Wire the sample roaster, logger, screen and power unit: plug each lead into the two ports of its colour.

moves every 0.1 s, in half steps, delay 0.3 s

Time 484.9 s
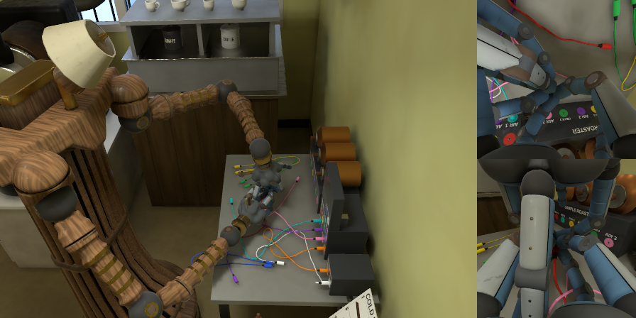C539 R520800554557501583558571460010t500485678i514499679m500514679r484499679e412791417 L525799560518596520426500568000t500506662i634500667m498492662r366500667e475723643

Rm500481488 Lt500498498
Lt500499499i500500501m500501499r501500501
Lt500501500i499500501m500499500
Lt500502500
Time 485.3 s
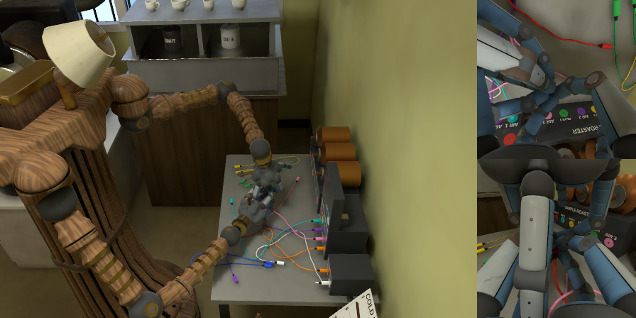C539 R521800554556501583558571460008t500486677i513500678m500514678r484499678e412792417 L525799560518596520426500568000t500507662i634500667m499491663r365500666e475723643

Lt500503500m500498500
Lt500503500m500497500
Lt500506500i503500498m500494500r498500499
Lt500511500i507500494m500489500r494500495
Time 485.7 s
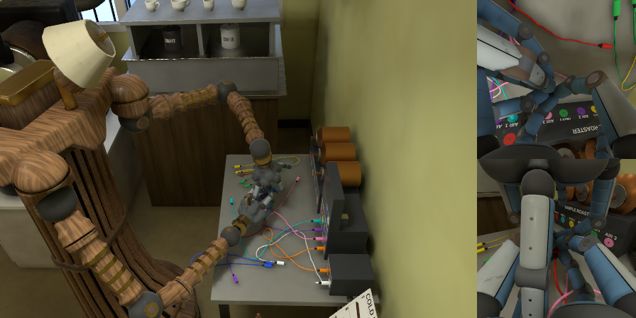C539 R520800554556501583558571460008t500486677i513500678m500514678r485500678e412792417 L525799560518596520426500568000t500508662i633500668m499490663r366500667e475723643

Li509500493m501491500r492500493
Li506500495r492500493
Li511500492
Lt500501500i511500491r496500497
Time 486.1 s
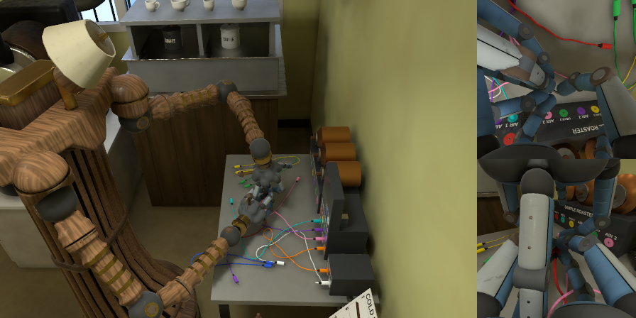C539 R520800554556501583558571460008t500486677i513500678m500514678r485500678e412791417 L525799560518596520426500568015t500517662i636500666m499483662r362500665e475723643

Li512500490
Li512499489
L497496497i511499490
Ri478501486m499482489r521501487 L506494507i509498492
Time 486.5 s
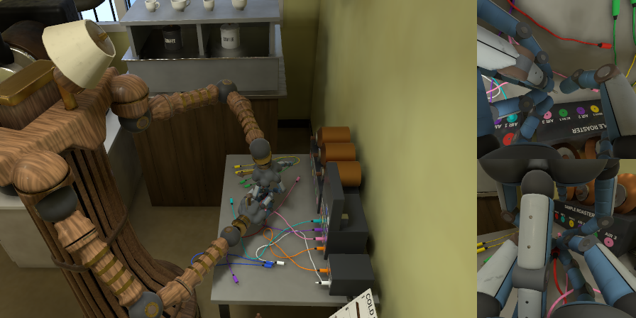C539 R520800554556501583558571459008t500486677i513500678m500514678r485500678e413791416 L525799560518596520426500568022t500521662i640501663m500479663r355500658e475722643

L520488519i507498493
L537474540i508498492
R498496499 L548456556i504499496e482472527
R503492493499508502500 L546430555i498500502e485456524
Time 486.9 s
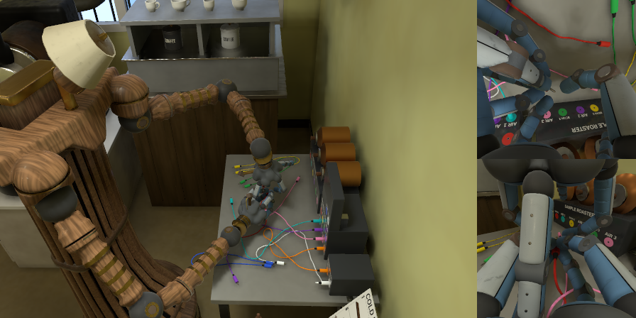C539 R521800554556501583558571459008t500486677i513500678m500514678r485500678e413790416 L526799562518596521427499568023t500521663i647501657m500479663r354500658e475722643

R512488483498516506500 L533412540i495501505e491452516
R523484473497526507500e562424463 L516412522500498500500i495501505e496456509
R530482467496532509500e558430477 L502420510497500501500e498460504
R534486462493536512500e555436489 L491434507496502505500i497503503e492472508
